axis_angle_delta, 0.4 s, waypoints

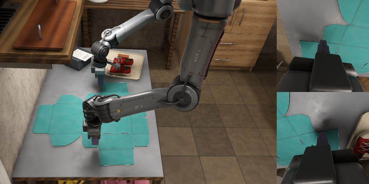R 355 -191 45, 0 0 -100, -2 -100 0, 0. L 361 197 44, 0 0 -100, -2 -100 0, 0. Base. Camera 296 922 964, -10 -75 -66, -99 6 8

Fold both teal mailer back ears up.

right position: 0.4 0.2 0.2; rotation: 0.16 -0.98 -0.15 0.2
left position: 0.4 0.2 0.1; rotation: 0.25 -0.95 -0.18 0.1; gripper: 0.5
base: 2.6 0.0 2.8
